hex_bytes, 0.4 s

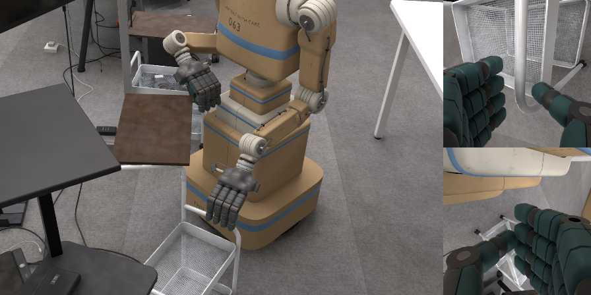R -1 1142 1752, 50 69 -52, 50 -72 -48, 0, tips 0 -12 179, 43 7 183, 14 7 183, -14 7 183, -43 7 183. L 72 1308 1299, -33 75 -57, 38 66 65, 39, tips 0 35 180, 43 -30 184, 14 -30 184, -14 -30 184, -43 -30 184. Camera 1737, 3 61 79, 100 -5 0

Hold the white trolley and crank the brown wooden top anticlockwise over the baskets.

7BB7DC7DE800800800FF0800800800800800800800800800800800800800800800800800800800800800D7C8007BF7FF80084C7FF80084C7FF80084C7FF80084C7FF
